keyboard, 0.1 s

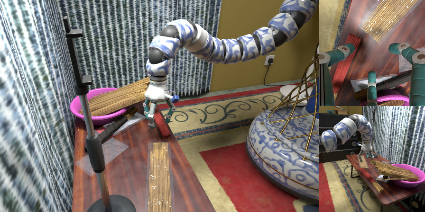R -15 464 654, -5 99 -15, -97 -8 -21, 71, tips 0 -44 147, 37 22 147, -37 22 147. Camera 559, 0 52 85, 100 1 0

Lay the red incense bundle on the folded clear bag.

> d5 f1 w6 i2 l1 x1
